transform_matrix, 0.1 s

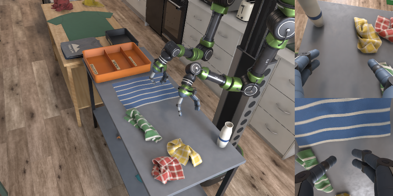R 530 -123 172, 0 1 -100, -100 6 0, 30, tips 0 -24 145, 12 24 146, -12 24 146. L 480 163 158, 0 54 -84, 100 3 2, 98, tips 0 58 146, 12 -57 147, -12 -57 147. Base. Camera 1150 924 1083, -35 -67 -65, -90 42 5
right matrix: -0.064 -0.998 0.001 0.530 -0.998 0.064 0.010 -0.123 -0.010 0.000 -1.000 0.172; gripper: 0.030; thumb: 0.000 -0.024 0.145; index: 0.012 0.024 0.146; middle: -0.012 0.024 0.146
left matrix: -0.039 0.999 -0.001 0.480 0.843 0.034 0.536 0.163 0.536 0.020 -0.844 0.158; gripper: 0.098; thumb: 0.000 0.058 0.146; index: 0.012 -0.057 0.147; middle: -0.012 -0.057 0.147
base: 0.000 0.000 0.000

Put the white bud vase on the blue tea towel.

right matrix: -0.072 -0.997 0.002 0.491 -0.997 0.072 0.003 -0.138 -0.003 -0.002 -1.000 0.169; gripper: 0.022; thumb: 0.000 -0.021 0.144; index: 0.012 0.021 0.146; middle: -0.012 0.021 0.146
left matrix: -0.033 0.999 -0.009 0.440 0.740 0.030 0.672 0.183 0.672 0.015 -0.740 0.147; gripper: 0.099; index: 0.012 -0.057 0.146
